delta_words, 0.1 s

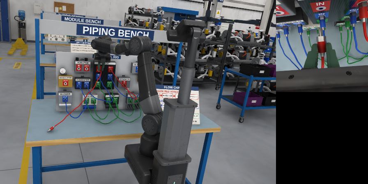R -229 381 1692, -12 92 37, 95 0 31, 15. Base. Camera 753, 3 30 95, 99 -11 0

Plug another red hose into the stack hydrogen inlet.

R left 7 down 16 away 27 ccw 1 close 15 B500500500
